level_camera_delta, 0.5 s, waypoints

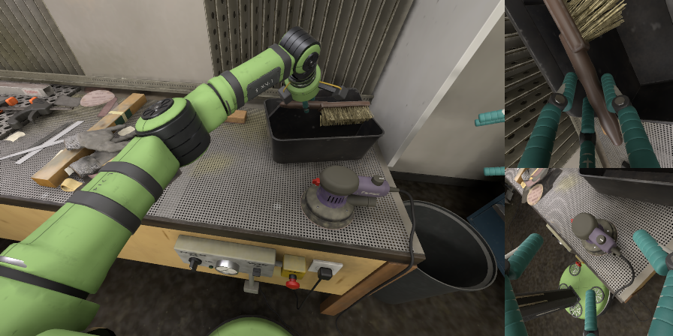R 385 216 277, -70 58 42, 55 5 83, 102. L 159 305 563, 31 77 56, 4 58 -82, 33. Camera 500, 0 72 69, 100 0 0

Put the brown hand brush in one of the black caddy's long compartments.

R500500500 L505582508491506498468
